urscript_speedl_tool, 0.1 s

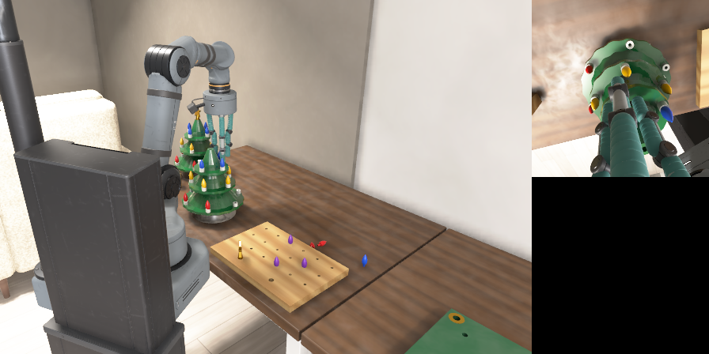R -133 478 1237, 0 100 0, 94 0 -33, 29. Base. Camera 664, 1 41 91, 100 -1 0

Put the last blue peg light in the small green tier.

speedl(in_tool([0.000, 0.000, 0.000, 0.00, 0.00, 0.00]), a=5)
rq_move(197)
set_base([0.000, 0.000, 0.00])
